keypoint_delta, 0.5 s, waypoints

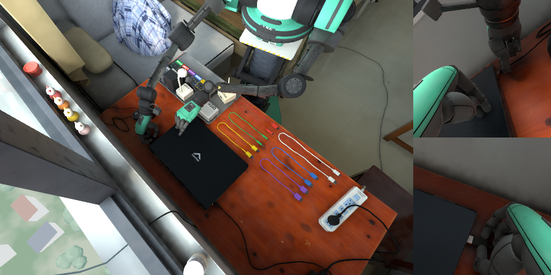R -273 875 387, 31 93 -21, -74 10 -67, 3, tips 15 34 107, 18 59 108, 6 45 63, -10 43 56, -22 41 51. L -150 841 436, -32 90 -31, 64 44 63, 0, tips 11 -70 111, 19 -43 121, 4 -41 119, -12 -51 122, -28 -87 110. Base. Camera 878, -3 91 41, 100 3 0

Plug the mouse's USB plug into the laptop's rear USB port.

R503502492499500500506500506t508529478i508471475m500500500r500500500l500500501 L500512497507504504501500498t499526514i508494501m497491505r500499500l501497499 B500500500
